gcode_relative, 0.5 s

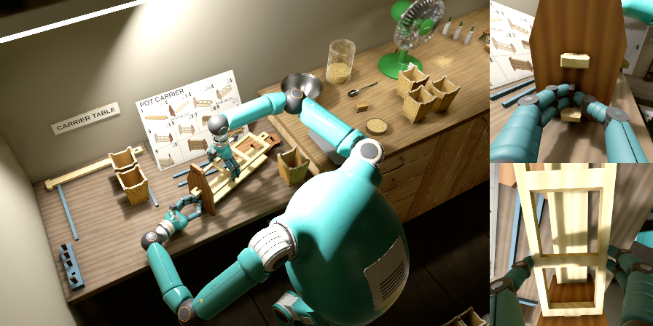R 487 68 124, 1 -3 -100, -99 -10 0, 106, tips 0 -64 145, 12 59 147, -12 59 147. L 477 212 61, 17 -98 -9, -98 -17 0, 3, tips 0 11 145, 12 -9 147, -12 -9 147. Base. Camera -416 754 1443, 49 -44 -75, -68 -73 -2

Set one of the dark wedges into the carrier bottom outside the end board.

T1 G91 G1 X0.0 Y0.0 Z0.0 A0.0 B0.0 C0.0 S90.5
T2 G91 G1 X1.9 Y1.7 Z18.5 A-1.6 B-0.9 C-0.8 S20.6
T2 M100 (thumb) 0.0 9.4 1.4
T2 M100 (index) 0.0 -10.1 -0.3
T2 M100 (middle) 0.0 -10.8 0.4
